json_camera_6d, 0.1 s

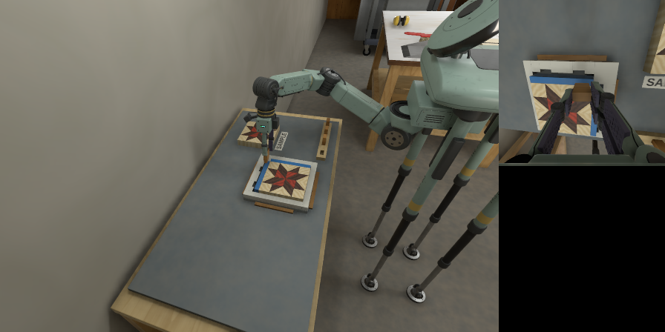R 67 -68 1036, 4 81 58, 32 -56 76, 29. Base. Camera 1647, -7 -73 -68
{"arm": {"position": [0.067, -0.068, 1.036], "rotation": [-0.947, -0.151, 0.283, 0.318, -0.564, 0.762], "gripper": 0.029}, "base": [0.000, 0.000, 0.000]}

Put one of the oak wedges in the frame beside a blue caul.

{"arm": {"position": [0.049, -0.054, 1.041], "rotation": [-0.948, -0.163, 0.274, 0.318, -0.556, 0.768], "gripper": 0.019}, "base": [0.000, 0.000, 0.000]}
